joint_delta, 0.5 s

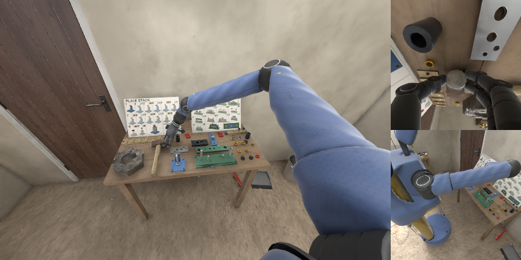R joints 100 26 -122 92 -32 13 -11, 865 21 843, 10 49 -86, -99 15 -3, 37, tips 0 -30 176, 15 28 178, -15 30 178. Torso joints 672. Base. Head -14 38. Camera 142 -26 1500, 76 -19 -62, -24 -97 0

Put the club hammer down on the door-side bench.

R461530512484572540467485t500522492i500481494m500481494 B500500500
